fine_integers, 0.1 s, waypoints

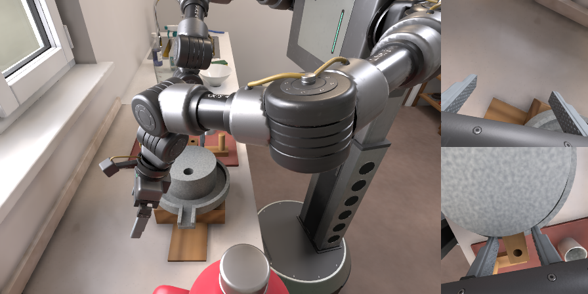R 506 25 153, 0 1 -100, 97 -23 0, 50. L 667 260 174, 40 0 -92, 0 -100 0, 110. Base. Camera 574 676 659, -19 -76 -62, -97 23 0
50559,2516,15263,-24574,-19439,-197,5002,66717,26027,17366,-30716,13,-6447,10994,0,0,0

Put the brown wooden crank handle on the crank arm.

50559,2478,15852,-24575,-19469,-218,5002,66715,26041,17362,-30745,84,-6464,10994,-2,0,6
